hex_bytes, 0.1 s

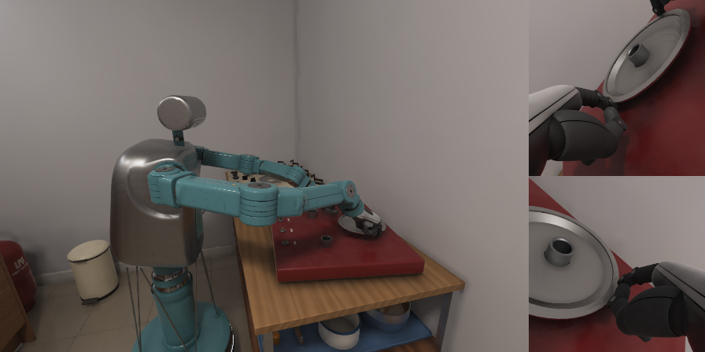R 313 459 730, -1 99 11, 99 0 11, 0, tips 32 78 95, 30 109 122, 5 40 64. L 247 471 940, 18 98 8, -98 17 13, 0, tips 33 -78 95, 30 -112 120, 5 -40 64. Base. Camera 529, -1 29 96, 100 5 0

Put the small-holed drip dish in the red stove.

7CD8157F7800800800FFF8008008008008008008008008007CD81A802800800800FFF800800800800800800800800800800800800
